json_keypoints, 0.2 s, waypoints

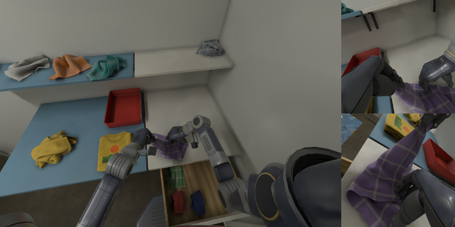R 438 -101 775, 0 2 -100, 26 97 2, 67, tips 8 -18 120, 21 64 125, 4 65 125, -12 65 121, -28 67 109. L 413 17 910, 22 -44 -87, -97 0 -24, 0, tips 11 -52 121, 20 -41 122, 3 -54 129, -13 -47 122, -28 -49 110. Base. Head -10 52. Camera 111 -18 1492, 60 -10 -79, -17 -98 0
{"right": {"points": [437.4, -103.8, 894.5, 426.6, -143.2, 773.5, 449.1, -58.8, 775.5], "thumb": [7.6, -17.7, 120.1], "index": [20.7, 64.1, 125.0], "middle": [4.1, 65.0, 124.7], "ring": [-12.3, 65.1, 121.3], "little": [-27.8, 67.2, 109.1]}, "left": {"points": [387.3, 69.8, 1015.0, 403.6, 17.2, 907.9, 423.0, 17.1, 912.8], "thumb": [10.7, -52.4, 120.6], "index": [20.3, -40.7, 121.9], "middle": [3.0, -54.4, 128.8], "ring": [-12.7, -47.1, 122.0], "little": [-28.0, -49.5, 109.5]}, "base": [0.0, 0.0, 0.000], "head": [-0.174, 0.906]}

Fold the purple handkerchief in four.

{"right": {"points": [445.3, -113.2, 891.2, 436.0, -154.0, 770.5, 454.7, -68.5, 771.9], "thumb": [7.6, -17.9, 120.4], "index": [20.6, 64.2, 125.2], "middle": [4.0, 65.7, 124.9], "ring": [-12.3, 65.2, 121.3], "little": [-27.7, 66.8, 109.1]}, "left": {"points": [392.8, 58.9, 1013.0, 408.9, 6.3, 905.9, 428.7, 6.2, 910.9], "thumb": [20.4, -82.2, 101.4], "index": [18.3, -27.0, 114.1], "middle": [5.3, -34.6, 118.3], "ring": [-12.7, -47.8, 121.9], "little": [-27.9, -49.5, 109.5]}, "base": [-0.1, 0.0, 0.000]}
